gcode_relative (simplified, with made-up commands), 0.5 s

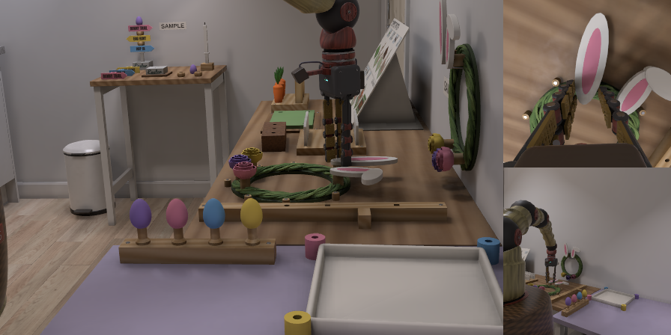R 763 354 856, 2 0 -100, 31 -95 0, 35. Base. Camera 639 -946 1196, -4 96 -27, 100 3 -4

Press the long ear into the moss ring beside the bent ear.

G91 G1 X2.1 Y0.4 Z14.8 A0.0 B0.0 C0.0 S27.2
